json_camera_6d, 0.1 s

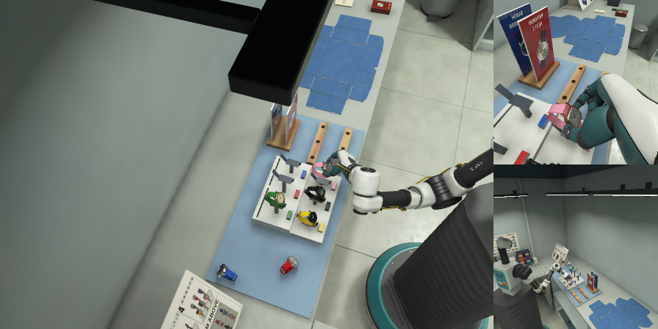R 273 12 1393, -47 30 83, 29 -84 46, 14, tips 15 27 124, 15 67 125, 7 45 63, -10 43 56, -22 42 51. Base. Camera 1397, -7 -49 -87
{"arm": {"position": [0.273, 0.012, 1.393], "rotation": [-0.836, -0.454, -0.309, 0.285, -0.839, 0.463], "gripper": 0.014, "thumb": [0.015, 0.027, 0.124], "index": [0.015, 0.067, 0.125], "middle": [0.007, 0.045, 0.063], "ring": [-0.010, 0.043, 0.056], "little": [-0.022, 0.042, 0.051]}, "base": [0.000, 0.000, 0.000]}

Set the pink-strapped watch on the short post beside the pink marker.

{"arm": {"position": [0.281, 0.024, 1.416], "rotation": [-0.819, -0.498, -0.283, 0.346, -0.824, 0.449], "gripper": 0.000, "thumb": [0.016, 0.041, 0.120], "index": [0.016, 0.054, 0.121], "middle": [0.007, 0.044, 0.064], "ring": [-0.010, 0.043, 0.056], "little": [-0.021, 0.042, 0.051]}, "base": [0.000, 0.000, 0.000]}
